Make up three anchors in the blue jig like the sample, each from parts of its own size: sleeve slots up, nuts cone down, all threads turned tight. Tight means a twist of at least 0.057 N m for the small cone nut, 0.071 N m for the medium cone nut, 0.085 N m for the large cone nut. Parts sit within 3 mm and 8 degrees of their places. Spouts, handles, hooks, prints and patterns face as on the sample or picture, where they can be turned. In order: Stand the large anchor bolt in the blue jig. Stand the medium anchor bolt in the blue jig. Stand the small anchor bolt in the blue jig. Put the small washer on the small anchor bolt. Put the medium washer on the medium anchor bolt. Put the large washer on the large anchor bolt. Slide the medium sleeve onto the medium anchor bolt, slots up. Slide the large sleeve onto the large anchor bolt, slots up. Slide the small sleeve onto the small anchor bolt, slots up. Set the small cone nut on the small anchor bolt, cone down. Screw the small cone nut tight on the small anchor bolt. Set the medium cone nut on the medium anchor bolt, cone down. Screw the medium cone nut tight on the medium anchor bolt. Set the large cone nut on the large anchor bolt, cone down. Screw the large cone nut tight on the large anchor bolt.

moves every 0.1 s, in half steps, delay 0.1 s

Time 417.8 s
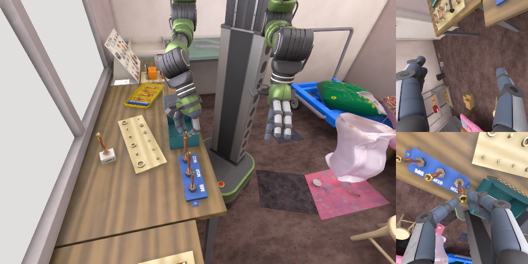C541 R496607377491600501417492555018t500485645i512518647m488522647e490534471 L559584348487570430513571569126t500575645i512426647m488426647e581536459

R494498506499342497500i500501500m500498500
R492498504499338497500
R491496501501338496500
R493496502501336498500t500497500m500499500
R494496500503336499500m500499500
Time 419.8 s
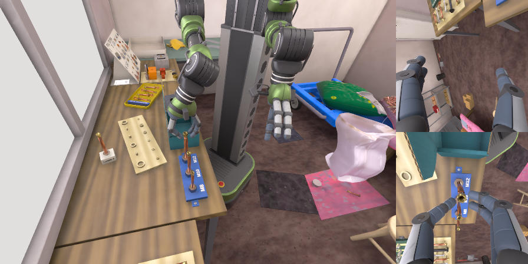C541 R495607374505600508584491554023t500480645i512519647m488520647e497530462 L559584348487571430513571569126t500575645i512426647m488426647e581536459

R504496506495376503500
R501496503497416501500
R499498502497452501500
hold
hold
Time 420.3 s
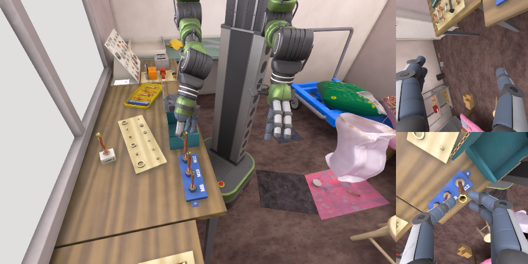C541 R496607374499600508542493590023t500480645i512519647m488520647e496534470 L559584348487571430513571569126t500575645i512426647m488426647e581536459

hold
hold
Rt500504501i500497501
Ri500495499
Ri500495499
Rt500505499i500494498
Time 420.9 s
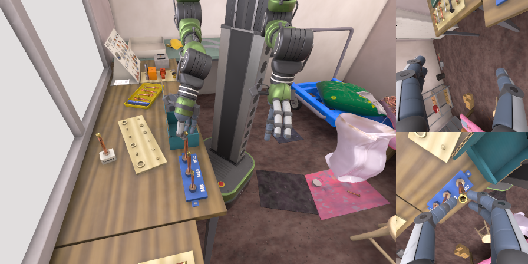C541 R496607374499600508541493591017t500483646i512516646m488520647e495534471 L559584348487570430513571569126t500575645i512426647m488426647e581536459

Rt500504499i500495499
Ri500495499
Rt500504500i500495499
Rt500506499
hold
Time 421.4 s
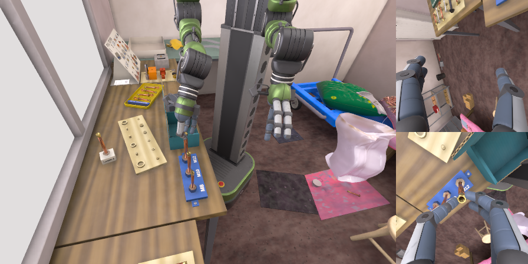C541 R496607374499600508541493591014t500486646i512514646m488520647e495534470 L559584348487571430513571569126t500575645i512426647m488426647e581536459

Rt500507498
Rt500507497
Rt500506497
hold
hold
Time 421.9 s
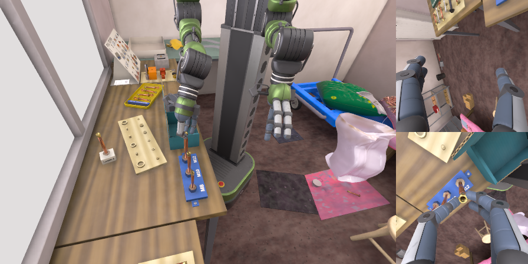C541 R496607374499600508541493591012t500489645i512515647m488520647e495534470 L559584348487571430513571569126t500575645i512426647m488426647e581536459

R499498502500532500500
R497500501501566498500
R496500501501606498500
R492500499500634500500
R490498499499652502500
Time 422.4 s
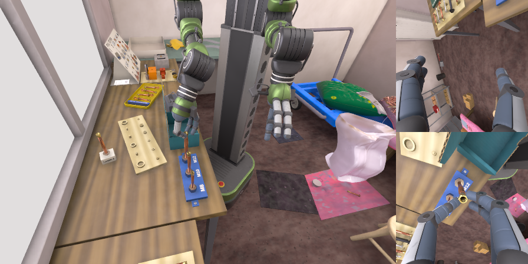C541 R496607374504600508576491565012t500489645i512515647m488520647e497531465 L559584348487570430513571569126t500575645i512426647m488426647e581536459

R487498500499662502500
R489498503499666502500
R488498504501666503500
R489498509501666503500
R490498511503666503500
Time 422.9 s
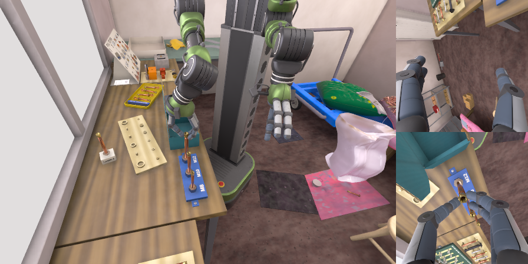C541 R494607374510600500593491463012t500489645i512515647m488520647e497522449 L559584348487571430513571569126t500575645i512426647m488426647e581536459

R494498513504666501500
R496498513504666501500
R497498514502666501500
R499498515502666501500
R501498515503666499500
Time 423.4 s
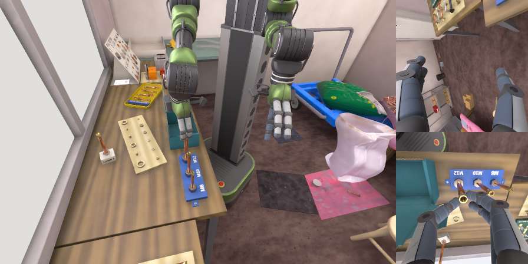C541 R493607375505600492509492401012t500489645i512515647m488520647e492517442 L559584348487571430513571569126t500575645i512426647m488426647e581536459

R504498514503666499500
R506498513503666499500
R509498509501666498500
R510498508501666496500
R511498506501666496500
